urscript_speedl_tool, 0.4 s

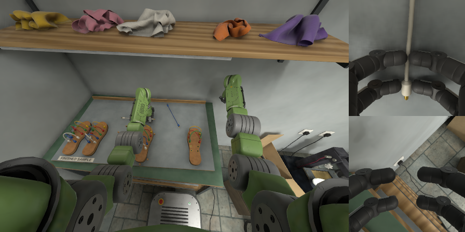R 403 618 616, 32 91 28, 66 0 -76, 22, tips 18 -19 131, 18 19 131, -18 18 131, -18 -18 131. L -189 716 529, -1 100 0, 3 0 100, 0, tips 19 9 132, 18 -8 133, -18 -13 131, -18 14 131. Base. Camera 727, 0 78 62, 100 0 0

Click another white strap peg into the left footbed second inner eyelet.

speedl(in_tool([0.000, 0.000, 0.000, 0.00, 0.00, 0.00]), a=5) # right
rq_move(211) # right
set_thumb([0.000, 0.000, 0.000]) # right
set_index([0.000, 0.000, 0.000]) # right
set_middle([0.000, 0.000, 0.000]) # right
set_ring([0.000, 0.000, 0.000]) # right
speedl(in_tool([0.000, 0.000, 0.000, 0.00, 0.00, 0.00]), a=5) # left
rq_move(254) # left
set_thumb([-0.001, -0.059, -0.064]) # left
set_index([0.000, 0.080, -0.101]) # left
set_middle([0.000, 0.094, -0.090]) # left
set_ring([0.000, -0.095, -0.090]) # left
set_base([0.000, 0.000, 0.000])
